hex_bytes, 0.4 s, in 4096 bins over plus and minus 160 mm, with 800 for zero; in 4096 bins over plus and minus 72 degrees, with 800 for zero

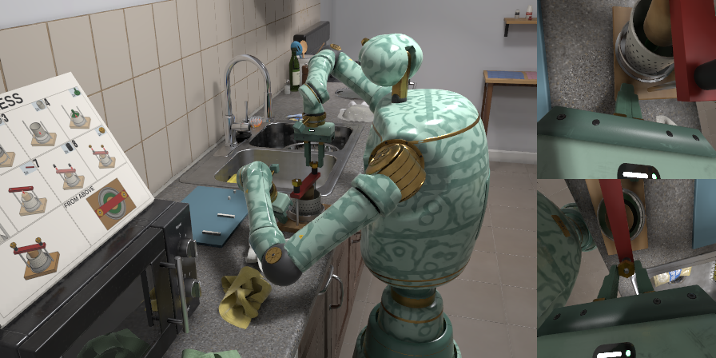R 117 565 1447, 1 100 -1, -93 1 38, 27. L 16 690 1330, 34 82 46, 79 1 -61, 0. Base. Camera 726, -1 39 92, 100 4 0

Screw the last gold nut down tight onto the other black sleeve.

80C7FA7F680680ABD3C90800800800800800800FFF800800800
